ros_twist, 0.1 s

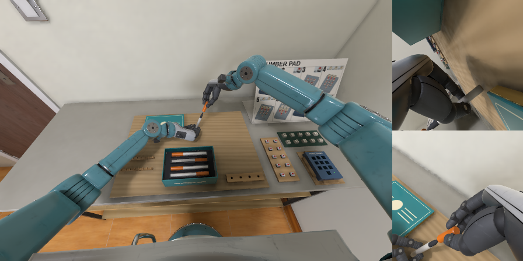R 599 -80 966, -18 38 -91, 96 27 -8, 6, tips 16 34 124, 24 55 125, 6 55 125. L 565 -31 849, 78 -50 -38, 58 80 13, 0, tips 15 -36 124, 16 -57 126, 7 -45 63. Base. Camera 146 -5 1352, 62 -4 -78, -6 -100 0

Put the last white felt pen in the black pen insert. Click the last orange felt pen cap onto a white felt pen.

right_twist: {linear: {x: -0.005, y: 0.006, z: -0.015}, angular: {x: 0.00, y: 0.00, z: 0.00}}
right_gripper: {position: 0.000}
right_thumb: {thumb_x: 0.000, thumb_y: 0.000, thumb_z: 0.000}
right_index: {index_x: 0.000, index_y: 0.000, index_z: 0.000}
right_middle: {middle_x: 0.000, middle_y: 0.000, middle_z: 0.000}
left_twist: {linear: {x: 0.000, y: 0.000, z: 0.000}, angular: {x: 0.00, y: 0.00, z: 0.00}}
left_gripper: {position: 0.000}
left_thumb: {thumb_x: 0.000, thumb_y: 0.000, thumb_z: 0.000}
left_index: {index_x: 0.000, index_y: 0.000, index_z: 0.000}
left_middle: {middle_x: 0.000, middle_y: 0.000, middle_z: 0.000}
cmd_vel: {linear: {x: 0.000, y: 0.000}, angular: {z: 0.00}}
